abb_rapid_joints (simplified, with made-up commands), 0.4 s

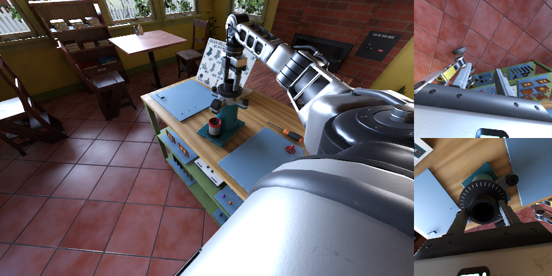R joints 72 58 -51 51 -113 102 -87, 492 -543 1024, 0 0 -100, -97 25 0, 68. L joints 70 62 -69 124 -96 98 -60, 359 240 1003, 0 0 -100, 87 -50 -1, 52. Torso joints 470. Base. Head -42 47. Camera 99 -53 1343, 51 -46 -73, -67 -74 0
T_ROB_R: MoveAbsJ [71.7,57.5,-50.5,51.3,-113.1,101.7,-87.4], v10, fine, tool0;
T_ROB_R: g_MoveTo 67.5;
T_ROB_L: MoveAbsJ [70.0,62.0,-69.4,123.9,-96.1,97.7,-60.1], v10, fine, tool0;
T_ROB_L: g_MoveTo 51.7;
Set_torso [469.8];
Set_base [0.0,0.0,0.0];
Set_head [-41.9,47.0];

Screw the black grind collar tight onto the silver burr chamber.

T_ROB_R: MoveAbsJ [73.5,58.6,-54.8,51.4,-110.0,100.3,-141.6], v50, fine, tool0;
